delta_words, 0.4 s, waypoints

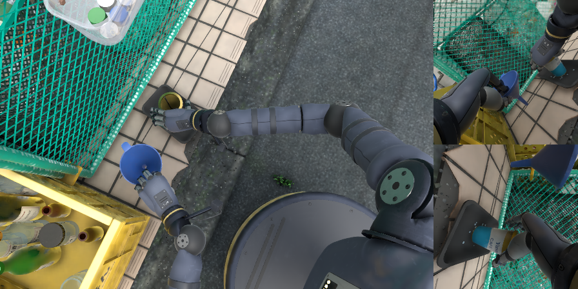R -139 965 298, -31 65 69, -90 4 -44, 94, tips 14 -8 124, 21 101 126, 4 101 125, -12 102 122, -28 100 105. L -174 877 79, -41 83 38, 42 54 -73, 1, tips 15 -35 125, 20 -52 126, 4 -51 124, -13 -49 122, -28 -51 109. Camera 1058, 0 98 19, 100 0 0

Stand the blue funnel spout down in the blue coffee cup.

R right 7 up 14 near 24 tipaway 0 open 2t501498499i500503499m500504500r500503500l500503498 L right 0 close 1t500486495i500502499m500500500r500503499l500500500
